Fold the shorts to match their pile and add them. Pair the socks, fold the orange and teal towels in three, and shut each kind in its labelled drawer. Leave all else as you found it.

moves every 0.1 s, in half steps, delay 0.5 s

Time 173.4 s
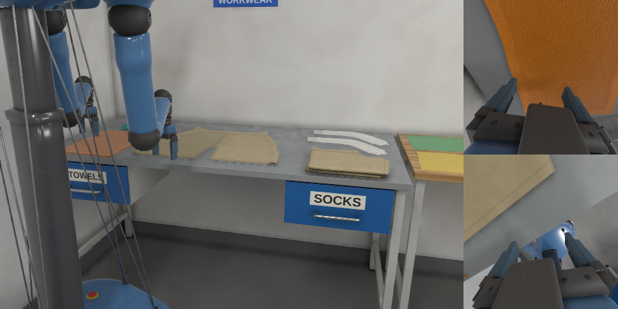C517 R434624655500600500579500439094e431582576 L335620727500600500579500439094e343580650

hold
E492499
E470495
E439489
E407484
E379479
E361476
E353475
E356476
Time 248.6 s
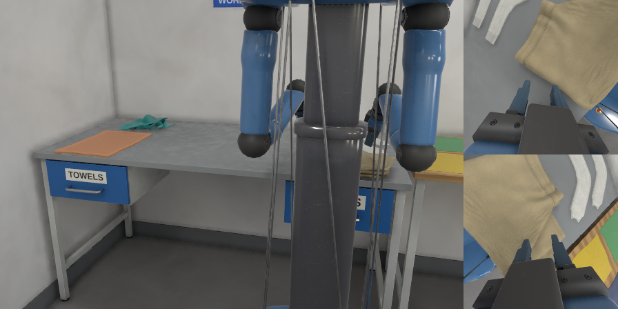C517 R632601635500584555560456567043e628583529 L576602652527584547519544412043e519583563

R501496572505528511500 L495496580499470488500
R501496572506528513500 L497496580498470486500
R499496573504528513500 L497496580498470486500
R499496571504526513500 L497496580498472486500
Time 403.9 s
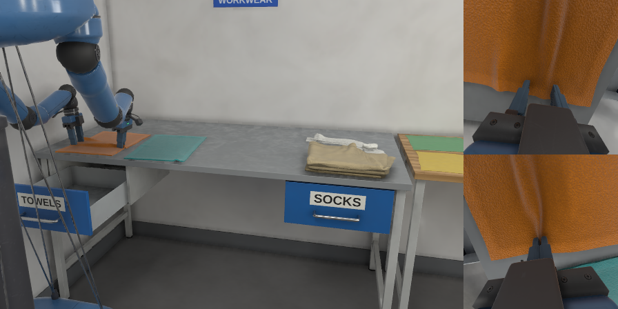C517 R375630708483598505526500597004e389575626 L323628722510599497475500403044e301582646

L500502500
hold
hold
L499502502
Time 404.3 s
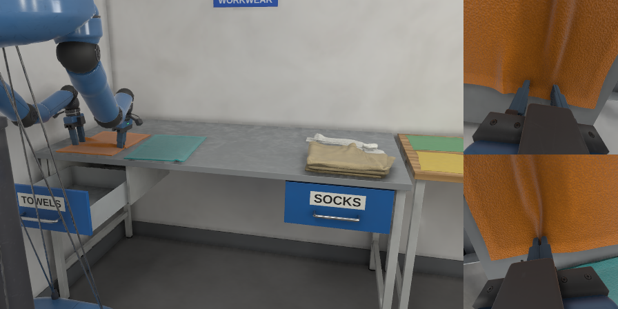C517 R375630708483598505526500597004e389575626 L323629724510599497475500403044e302580648

hold
hold
L501502502
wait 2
L501504502
L501508502
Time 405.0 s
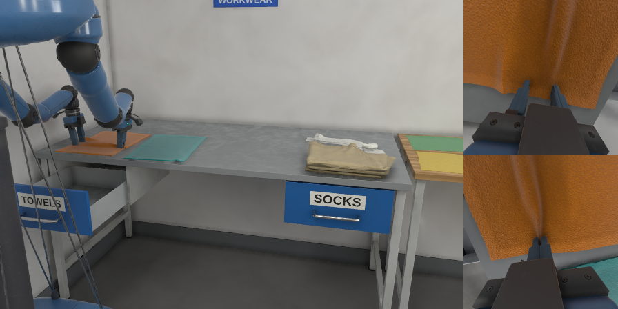C517 R375630708483598505526500597004e389575626 L323630724510599497475500403044e301580648

L501510502
L500512500
hold
L500510500
L500510500498500501494
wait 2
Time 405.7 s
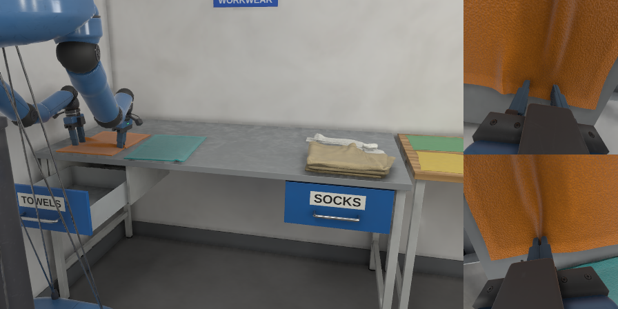C517 R375630708483598505526500597004e389575626 L323630724510599497475500403044e301579648

hold
hold
hold
L500508500499500498494
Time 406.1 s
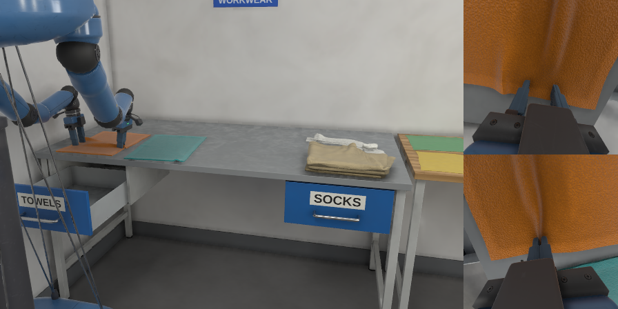C517 R375630708483598505526500597004e389575626 L323630724510599497475500403044e302579648

hold
L500510500
hold
L500510500498500501494
hold
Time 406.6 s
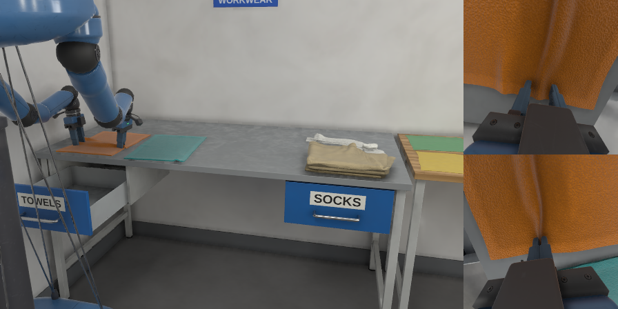C517 R375630708483598505526500597004e389575626 L323630724510599497475500403038e302579648

hold
hold
L500508500500500500494
hold
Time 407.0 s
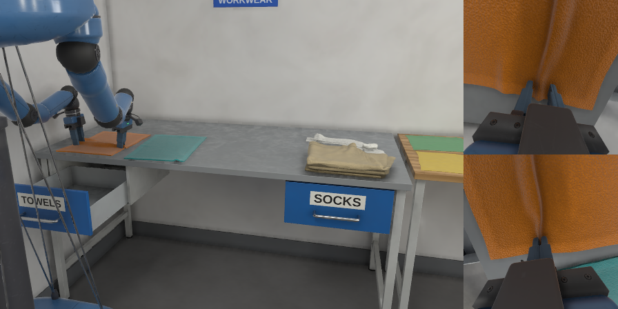C517 R375630708483598505526500597004e389575626 L323630724510599497475500403027e301579648

L500510500
hold
L500510500500500500494
hold
L500508500
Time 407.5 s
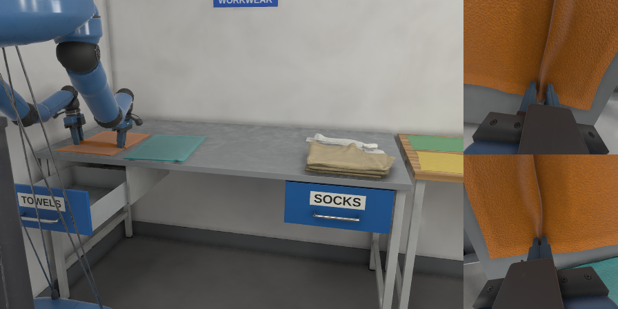C517 R375630708483598505526500597004e389575626 L323630724510599497475500403021e302579648

hold
L500510500498500499494
hold
hold
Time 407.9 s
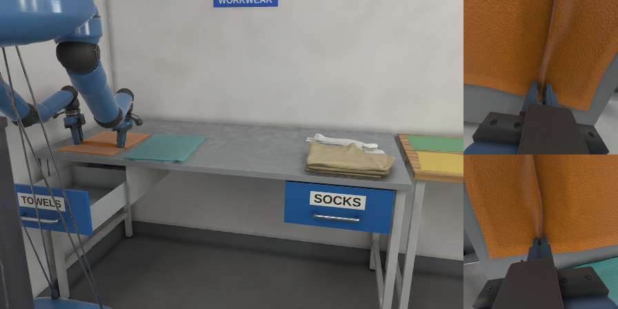C517 R375630708483598505526500597004e389575626 L323630724510599498475500403015e302580648

hold
L500510500500500500495
L500508500500500500495
hold
L500510500
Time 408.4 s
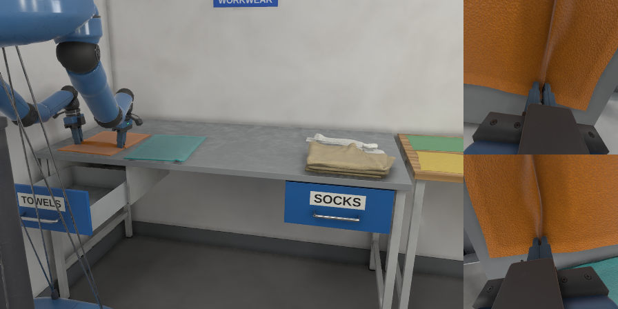C517 R375630708483598505526500597004e389575626 L323630724510599497475500403010e302579648

hold
L499510498498500501490
hold
hold
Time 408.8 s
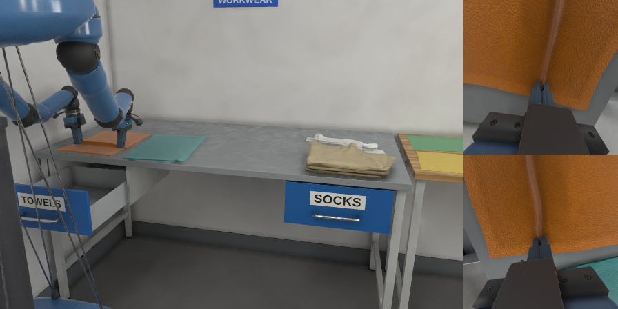C517 R375630708483598505526500597004e389575626 L323630725510599498475500403005e302579648

hold
hold
L500508500
hold
hold
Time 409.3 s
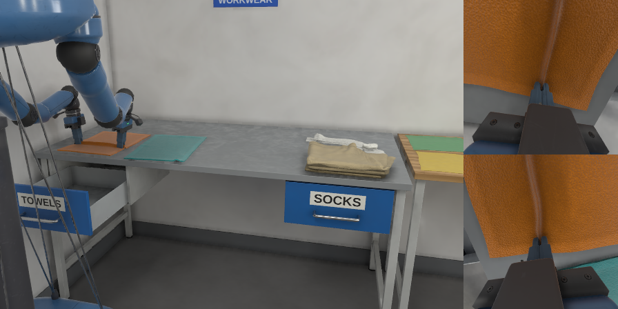C517 R375630708483598505526500597004e389575626 L323630724510599497475500403004e302579648

R500504500 L500504500
R500492500e500482500 L500492500e499486496
R500472500e500464500 L500472500e499468498
R500454500e501456502 L500454500e499458498
R499450498e501456502 L499448498e500460500
R499452498e501458502 L499452498e500460500
R500464500e500460500 L499466498e499462498
R500482500e500468500 L500484500e499470498
hold
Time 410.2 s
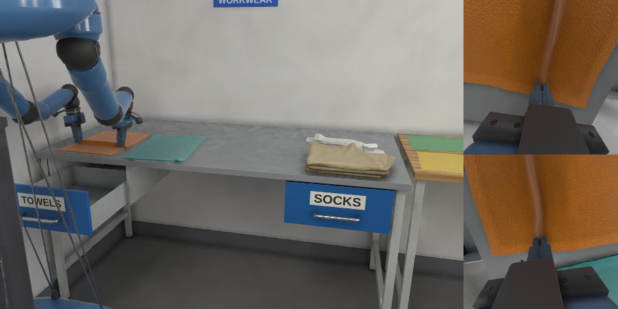C517 R375627709483598504526500597004e389572626 L323627725510599497475499403004e302576648

hold
hold
hold
hold
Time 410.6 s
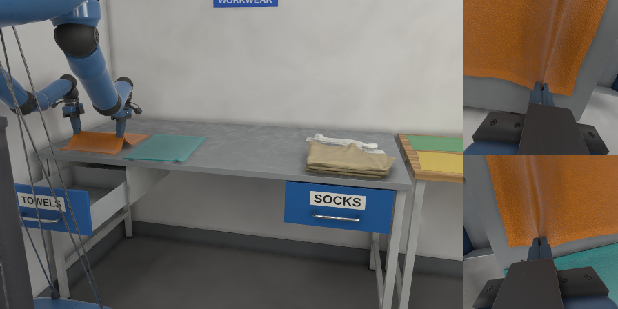C517 R375617708483598505526500597004e389563626 L323617724510599497475499403004e302567648

R502484499505500497500 L500482500508500498500
R502466501511500495500 L500464500513500495500
R501450498516500492500 L501448496519502493500
R501438498522500490500 L500438492523502492500
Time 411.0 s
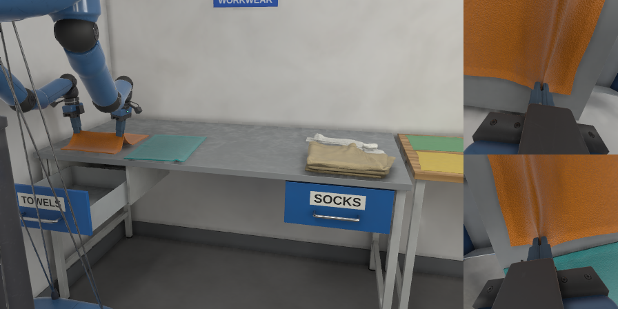C517 R375616709483598505526500597004e389561626 L323617724510599497475499403004e302565648

R501436496524500490500 L499436490525500491500
R502440493524500490500 L499436488525500491500
R501444489524500488500 L498440486525500493500
R501444487522500490500 L497444482525500493500
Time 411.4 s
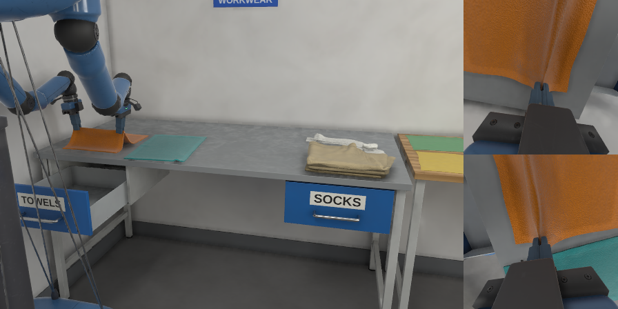C517 R376611709486598510526494596004e389563624 L323612725512599503475506403004e301567646

R499442482520500491500 L496442476523500494500
R497440474518500491500 L494440470520500497500
R495440466519502493500 L495440464520500497500
R495444458519502493500 L496444460520500497500
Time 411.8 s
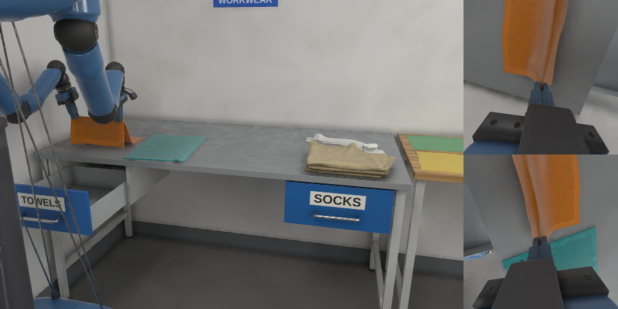C517 R376598707494596528525474593004e387569618 L323597722518596522475526407004e299574639

R494450454519500493500 L494452454520498497500
R493460450519500493500 L494460452518498497500
R491476449515502494500 L491476451516500498500
R490490447511502495500 L491490449512500499500
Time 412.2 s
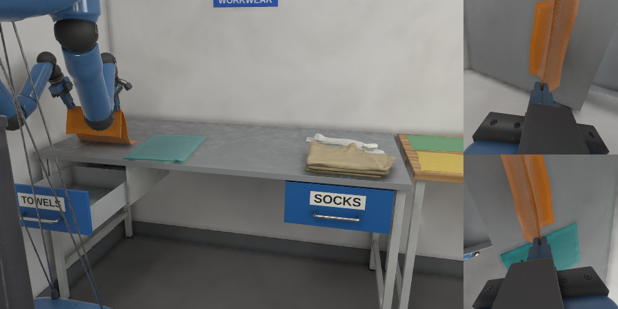C517 R376585703500591542523459588004e385574612 L322584716522590537477542412004e298579632

R489500443 L489500443
R490506439 L488506439502500499500
R490510437502500499500 L488510437502500499500
R488514437 L485514436
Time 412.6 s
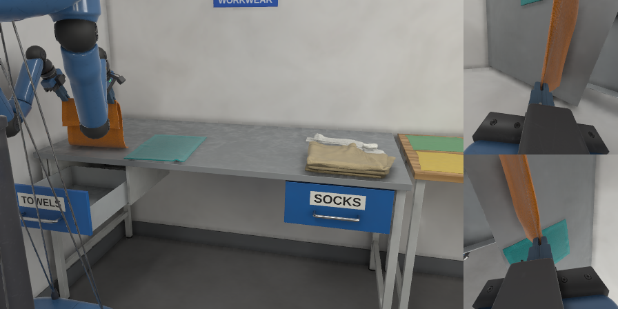C517 R374575692505584555521446581004e384579604 L321574706523583550478555419004e297583624

R486518440498500499500 L484518440498500501500
R485524442494500500500 L485524444494500502500
R486536448490500503500 L486536448490500503500
R489548451488500503500 L487548452488500503500
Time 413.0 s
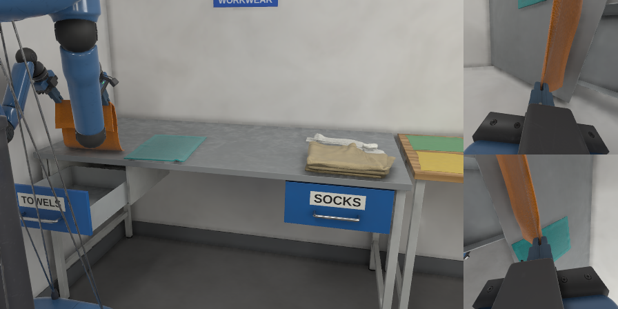C517 R372575679506581558521442579004e383584593 L318575693524581554479558422004e294588613

R493554465486500504500 L491552465486500504500
R494554477483500505500 L494554479485500504500
R496558486481500505500 L495560487483500505500
R497562490481500505500 L496564491481500505500
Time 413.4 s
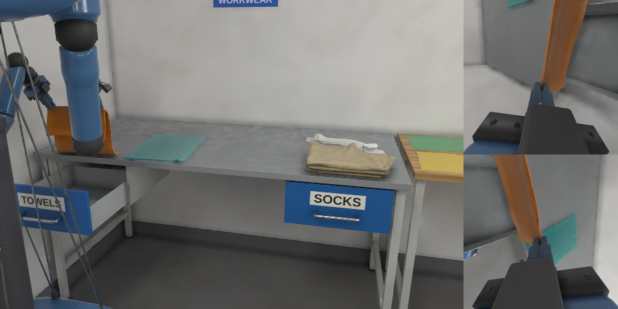C517 R368580666506583556521444581004e384589582 L315580680523583551478556420004e292591600

R499566490481500505500 L497566490481500507500
R500566492483500505500 L497564490483500506500
R500552494486500504500 L498552494486500504500
R499536496490500503500 L499536496488500503500
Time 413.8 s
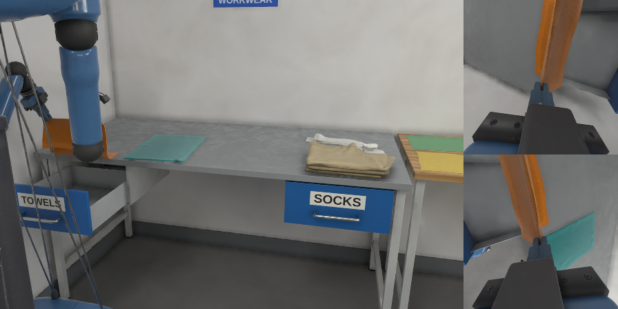C517 R367590659504588547522453586004e386591575 L313590673521588543477548415004e290592590

R499518498 L498518499
hold
hold
hold
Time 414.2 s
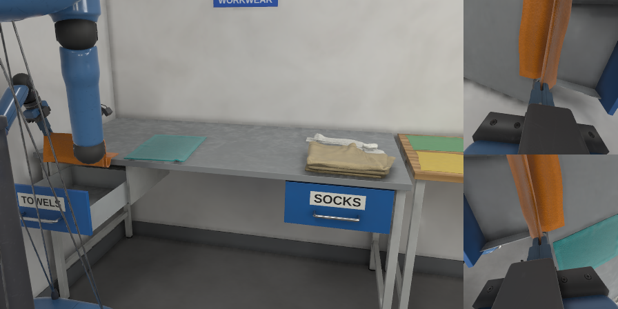C517 R366605657500594535524466591004e388591572 L313605671517593531475535409004e289593587

hold
hold
hold
L500500500
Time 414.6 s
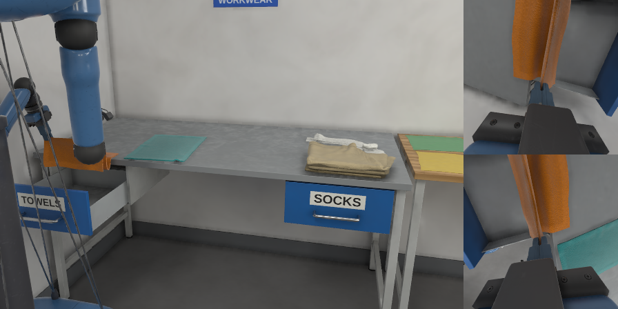C517 R366610656499595531524470592004e389591571 L313610671516595526475530408004e289593587

hold
hold
hold
hold
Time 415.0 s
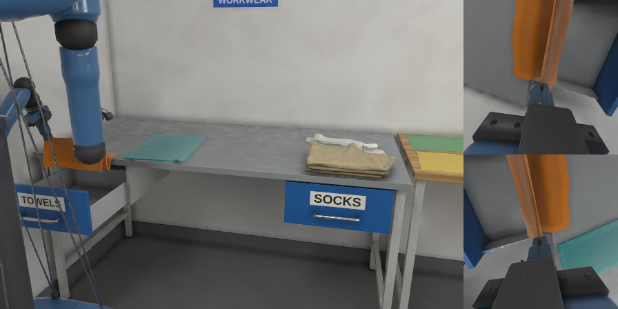C517 R366610656499595531524470592004e389591571 L313610671516595526475530408004e289593587

hold
hold
hold
hold
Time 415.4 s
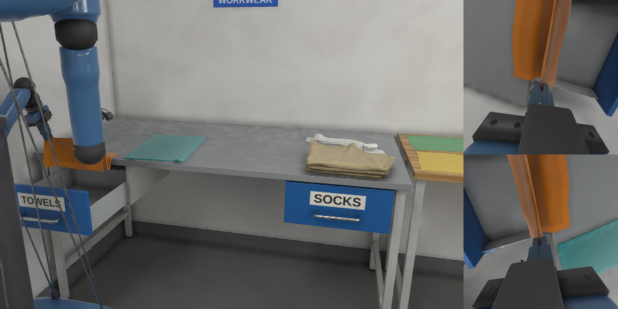C517 R366610656499595531524470592004e388591571 L313610671516595526475530408004e289593587

R497500490 L497498490
R495500481498502499500 L495498481
R492500469 L490500470
R490500461498500501500 L488502462498498501500
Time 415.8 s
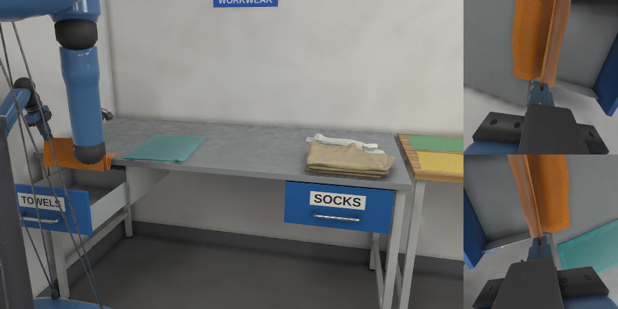C517 R366610656499595531524470592004e388591571 L313610671516595526475530408004e289593587

R489502459 L489502459
R490502461 L490502461
R490504461498502501500 L490502461
R490502461 L490502461
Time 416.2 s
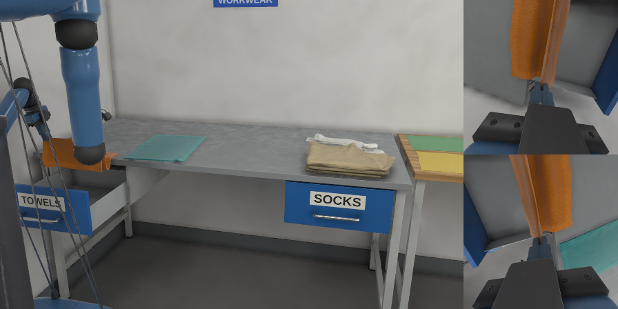C517 R366610654500595531524470592004e389592570 L312610669516595527475530408004e289593585

R489504459496500501500 L490504461496500501500
R489504459 L489504459
R490506461496500501500 L489504459496500501500
R490508461494500502500 L490508461495500503500
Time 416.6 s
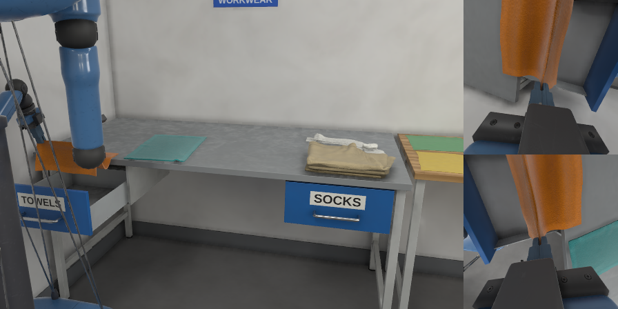C517 R363610645499595530524471592004e390592563 L309610659516595526476530408004e287592576

R490508461494500502500 L490510461495500503500
R490508461494500502500 L488508462496500501500
R492506469 L490506470496500501500
R494504479 L494506479496500501500
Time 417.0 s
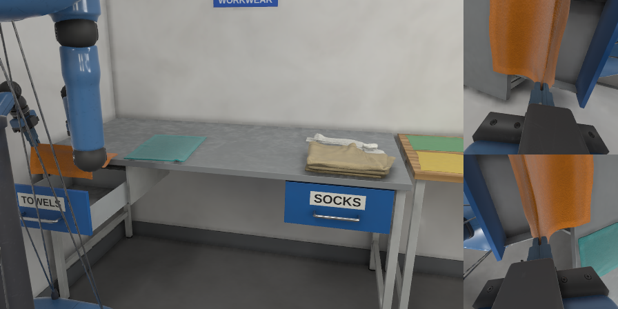C517 R361611637499596529525472593004e393593557 L308611651516596525476528407004e286591567

R497502490498500501500
hold
hold
hold
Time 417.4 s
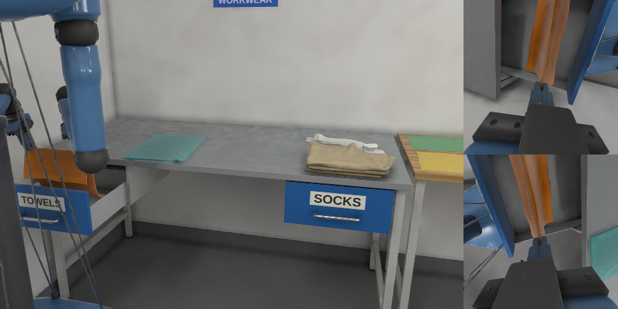C517 R358613628498597526525476594004e396592552 L305613642515596522475525406004e284589558

R500500500
hold
hold
hold
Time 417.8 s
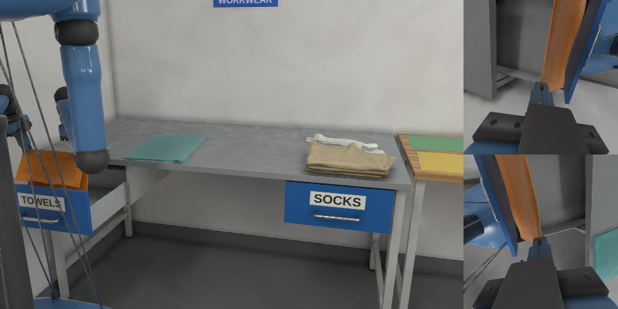C517 R358613626498597525525476594004e397592551 L304613640514597521475524406004e284588555

hold
R498500501 L499498498
hold
R500500500
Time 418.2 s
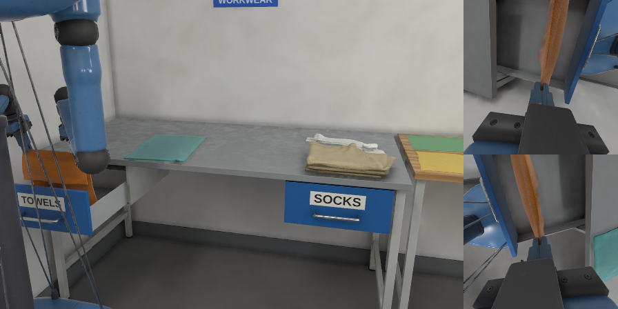C517 R358613626498597525525476594004e397592551 L305613640514597521475524406004e284588555

hold
hold
hold
hold
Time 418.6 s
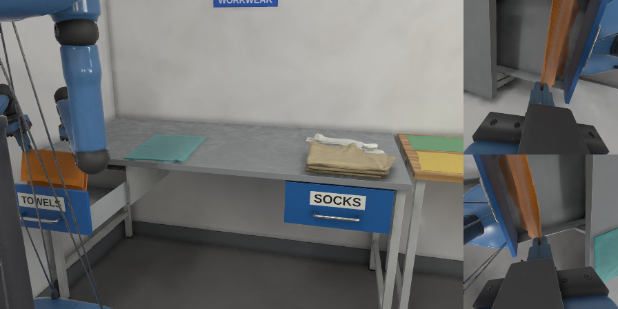C517 R358614626498597525525476594004e397592551 L304613640514597521475524406004e284588555

hold
hold
hold
hold
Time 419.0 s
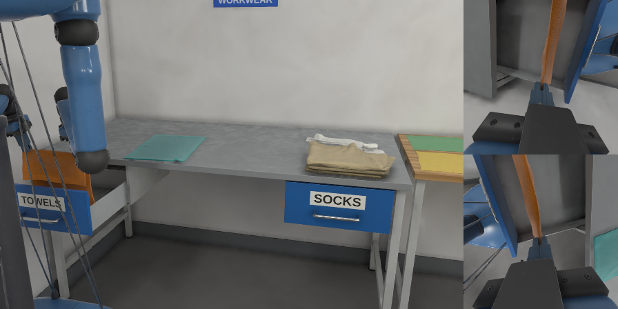C517 R358614626498597525525476594004e397592551 L304613640514597521475524406004e284588555

hold
hold
hold
hold
